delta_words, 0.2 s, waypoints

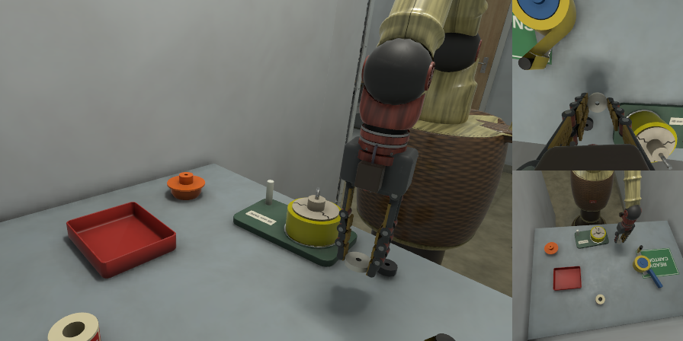R 183 319 471, 0 100 2, -84 -1 54, 39. Base. Camera 396, 2 37 93, 100 -6 0

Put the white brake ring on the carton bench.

R down 37 away 1 tipnear 1 close 10 B500500500
